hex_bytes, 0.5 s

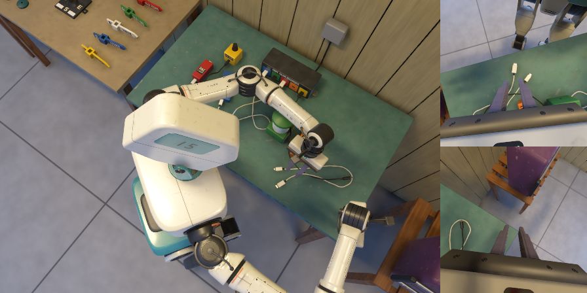R 424 1176 111, 33 94 -7, -21 0 -98, 28. L 239 1224 335, -16 97 -16, -74 -1 68, 28. Base. Camera 2095, -2 94 33, 100 3 0

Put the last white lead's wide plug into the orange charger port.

800800800800800800C8487F7AE9737577C8B2AC84800800800
